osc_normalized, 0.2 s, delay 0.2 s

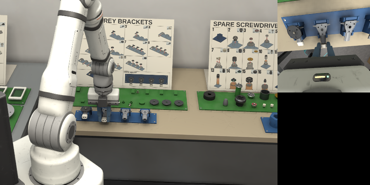R 401 165 33, 1 0 -100, 67 -74 0, 20. Base. Camera -545 -913 1024, 62 59 -52, 70 -71 2

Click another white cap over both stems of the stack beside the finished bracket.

[0.014, 0.013, -0.001, 0.000, 0.000, 0.000, 0.78, 0.000, 0.000, 0.000]
